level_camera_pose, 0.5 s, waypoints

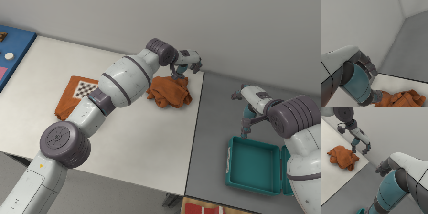R 317 697 359, 0 100 0, -3 0 100, 119, tips 21 -14 152, 30 130 154, 6 130 155. L 187 866 649, 15 98 9, -83 18 -53, 41, tips 21 -27 153, 30 -88 154, 6 -89 154. Base. Camera 986, 6 88 47, 100 -7 0
R579674340500600500497500600119t500500500i500500500m500500500 L547717412515598509417518447041t500500500i500500500m500500500 B500500500

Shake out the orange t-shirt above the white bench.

L547718413515598509417518447043t500501500i499499500m501499500
